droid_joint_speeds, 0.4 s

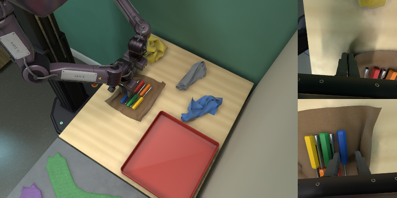R joints 16 7 -50 67 -44 -66 0, 372 2 825, 1 0 -100, -100 0 -1, 32. L joints -1 15 -24 81 -57 -71 -12, 334 135 827, -10 0 -100, 100 0 -10, 2. Torso joints 947. Base. Camera 799 -510 1957, -24 42 -88, 85 53 2

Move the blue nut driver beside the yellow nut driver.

[0.02, -0.01, -0.04, -0.06, 0.05, 0.04, -0.02, 0.74, 0.00, 0.00, 0.00, 0.00, 0.00, 0.00, 0.00, 0.98, 0.000, 0.000, 0.000, 0.000]
